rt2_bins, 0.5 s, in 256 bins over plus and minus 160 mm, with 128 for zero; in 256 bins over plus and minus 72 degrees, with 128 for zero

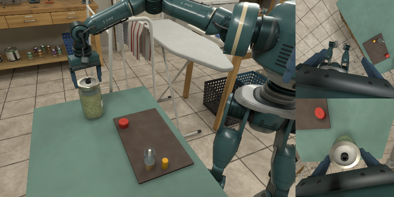R 243 -737 174, -1 -2 -100, 84 -55 1, 90. L 349 -43 402, 0 0 -100, 0 -100 0, 110. Base. Camera 794 -226 598, -75 -32 -58, -40 92 1

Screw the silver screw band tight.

0 129 127 126 129 126 24 69 128 128 128 128 128 128 0 128 128 128
